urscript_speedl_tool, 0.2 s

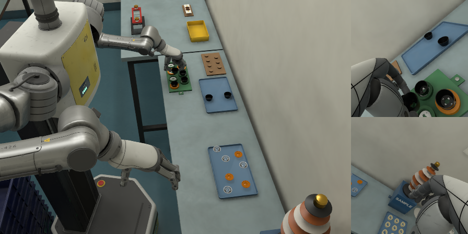R -85 678 466, 5 100 0, 100 -5 2, 104, tips 9 -10 133, 25 112 135, 7 113 135, -11 113 131. L -31 1055 1375, 4 100 0, -100 4 -3, 20, tips 15 -24 122, 17 -73 123, 7 -49 68, -11 -47 60. Base. Camera 1920, -2 71 70, 100 3 0

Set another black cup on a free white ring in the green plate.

speedl(in_tool([0.000, 0.000, 0.000, 0.00, 0.00, 0.00]), a=5) # right
rq_move(0) # right
set_thumb([0.000, 0.000, 0.000]) # right
set_index([0.000, 0.000, 0.000]) # right
set_middle([0.000, 0.000, 0.000]) # right
set_ring([0.000, 0.000, 0.000]) # right
speedl(in_tool([-0.012, 0.041, 0.079, 0.03, -0.01, -0.11]), a=5) # left
rq_move(243) # left
set_thumb([0.000, 0.000, 0.000]) # left
set_index([0.000, 0.000, 0.000]) # left
set_middle([0.000, 0.000, 0.000]) # left
set_ring([0.000, 0.000, 0.000]) # left
set_base([0.000, 0.000, 0.00])
